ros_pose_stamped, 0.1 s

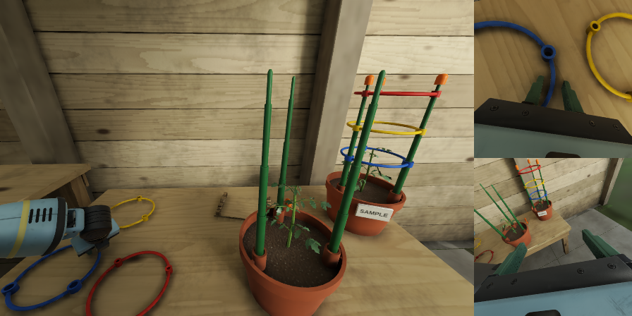R 235 -396 1202, 88 21 -43, 24 -97 2, 110. L 365 699 676, 3 58 -82, 100 -6 0, 36. Base. Head 32 22. Camera 239 49 1189, 79 49 -37, 52 -85 0
right_pose: {position: {x: 0.2352, y: -0.3956, z: 1.2019}, orientation: {x: -0.839, y: -0.106, z: -0.531, w: 0.056}}
right_gripper: {position: 0.1100}
left_pose: {position: {x: 0.3652, y: 0.6991, z: 0.6763}, orientation: {x: -0.692, y: -0.655, z: -0.220, w: 0.209}}
left_gripper: {position: 0.0364}
base: {forward: 0.0000, left: 0.0000, turn_left: 0.000}
head: {pan: 0.551, tilt: 0.382}

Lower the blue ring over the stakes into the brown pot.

left_gripper: {position: 0.0004}
base: {forward: 0.0001, left: -0.0001, turn_left: 0.000}
